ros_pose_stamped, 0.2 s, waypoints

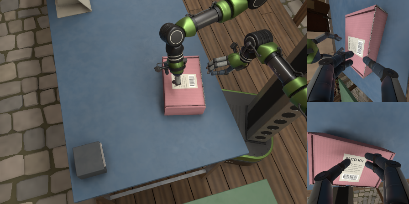R 477 130 133, 8 -12 -99, 52 -84 14, 33, tips 0 -26 146, 12 24 146, -12 24 146. L 310 90 157, 75 15 -64, -63 -13 -76, 22, tips 0 20 146, 12 -18 147, -12 -19 147. Base. Camera 460 718 1105, 7 -42 -90, -99 -17 0
right_pose: {position: {x: 0.4771, y: 0.1304, z: 0.1325}, orientation: {x: 0.960, y: 0.273, z: 0.021, w: 0.067}}
right_gripper: {position: 0.0331}
right_thumb: {thumb_x: 0.0000, thumb_y: -0.0260, thumb_z: 0.1456}
right_index: {index_x: 0.0115, index_y: 0.0243, index_z: 0.1465}
right_middle: {middle_x: -0.0115, middle_y: 0.0242, middle_z: 0.1464}
left_pose: {position: {x: 0.3099, y: 0.0903, z: 0.1569}, orientation: {x: -0.701, y: 0.575, z: -0.269, w: 0.325}}
left_gripper: {position: 0.0218}
left_thumb: {thumb_x: 0.0000, thumb_y: 0.0205, thumb_z: 0.1458}
left_index: {index_x: 0.0115, index_y: -0.0183, index_z: 0.1466}
left_middle: {middle_x: -0.0115, middle_y: -0.0185, middle_z: 0.1465}
base: {forward: 0.0000, left: 0.0000, turn_left: 0.000}

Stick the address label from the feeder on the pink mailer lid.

right_pose: {position: {x: 0.4770, y: 0.1087, z: 0.1513}, orientation: {x: 0.960, y: 0.272, z: 0.020, w: 0.067}}
right_gripper: {position: 0.0731}
right_thumb: {thumb_x: 0.0000, thumb_y: -0.0466, thumb_z: 0.1456}
right_index: {index_x: 0.0115, index_y: 0.0452, index_z: 0.1465}
right_middle: {middle_x: -0.0115, middle_y: 0.0450, middle_z: 0.1464}
left_pose: {position: {x: 0.2993, y: 0.0913, z: 0.1563}, orientation: {x: -0.701, y: 0.575, z: -0.269, w: 0.325}}
left_gripper: {position: 0.0638}
left_thumb: {thumb_x: 0.0000, thumb_y: 0.0433, thumb_z: 0.1458}
left_index: {index_x: 0.0115, index_y: -0.0422, index_z: 0.1466}
left_middle: {middle_x: -0.0115, middle_y: -0.0424, middle_z: 0.1466}
